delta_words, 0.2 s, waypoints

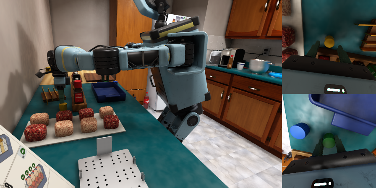R -272 355 1260, -1 100 1, -59 0 -81, 36. L -388 314 761, 0 100 1, -40 -1 92, 58. Base. Camera 378, 2 32 95, 100 -7 0

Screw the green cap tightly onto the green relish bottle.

R left 4 up 26 near 8 ccw 1 close 5 L right 0 tipaway 0 B500500500
